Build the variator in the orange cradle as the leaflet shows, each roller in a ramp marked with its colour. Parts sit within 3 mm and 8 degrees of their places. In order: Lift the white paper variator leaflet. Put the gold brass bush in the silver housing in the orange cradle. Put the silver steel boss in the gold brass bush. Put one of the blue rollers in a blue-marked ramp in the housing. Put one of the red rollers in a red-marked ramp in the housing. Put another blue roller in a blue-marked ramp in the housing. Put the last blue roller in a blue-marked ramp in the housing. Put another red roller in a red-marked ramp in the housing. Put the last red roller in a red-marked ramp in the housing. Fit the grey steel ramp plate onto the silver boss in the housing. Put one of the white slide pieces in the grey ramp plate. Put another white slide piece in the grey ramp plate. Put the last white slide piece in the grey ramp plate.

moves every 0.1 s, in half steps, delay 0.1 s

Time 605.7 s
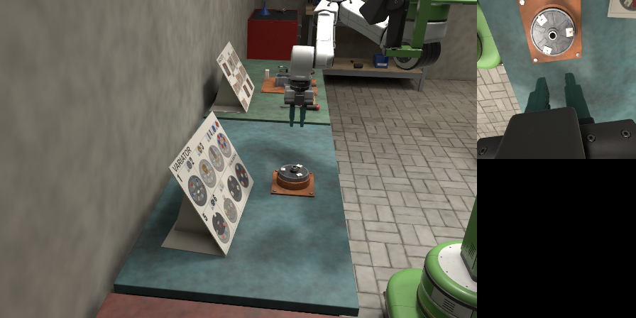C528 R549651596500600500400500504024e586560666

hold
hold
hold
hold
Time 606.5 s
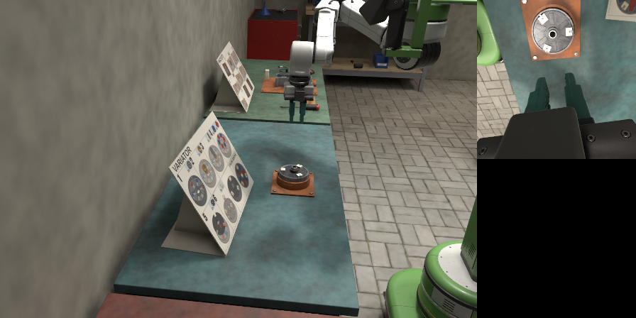C528 R549649596500600500400500502024e587560667

hold
hold
hold
hold
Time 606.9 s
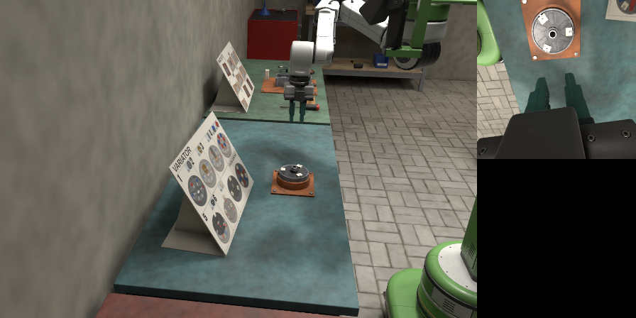C528 R549649596500600500400500502024e587560667

done
